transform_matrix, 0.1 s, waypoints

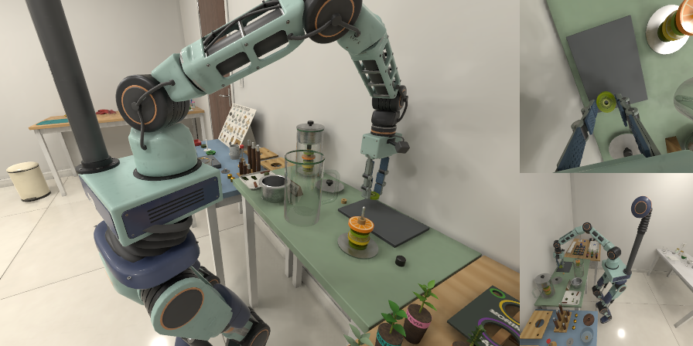R 534 -299 849, 1 -1 -100, -94 34 -1, 41. Base. Camera -177 -501 1205, 65 64 -40, 69 -72 -3
matrix: -0.342 -0.940 0.010 0.534 -0.940 0.341 -0.007 -0.299 0.003 -0.012 -1.000 0.849; gripper: 0.041
base: 0.000 0.000 0.000

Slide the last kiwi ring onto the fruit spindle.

matrix: -0.343 -0.939 0.012 0.516 -0.939 0.343 0.002 -0.302 -0.006 -0.010 -1.000 0.871
base: 0.000 -0.001 0.000
